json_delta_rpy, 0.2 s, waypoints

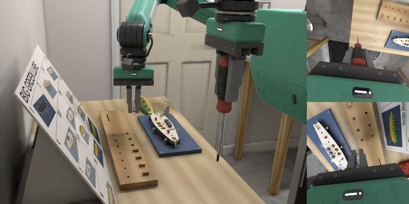R 577 -70 72, 0 6 -100, 98 -20 -1, 9. L 486 277 230, -1 0 -100, 0 -100 0, 29. Base. Camera 747 725 387, -26 -90 -34, -96 27 3

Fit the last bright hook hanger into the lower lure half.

{"right": {"position": {"x": -29.2, "y": 40.5, "z": 1.8}, "rotation": {"roll": 2.1, "pitch": -0.2, "yaw": 3.5}, "grip": 0.06}, "left": {"position": {"x": -0.3, "y": -0.4, "z": 0.5}, "grip": 0.17}}
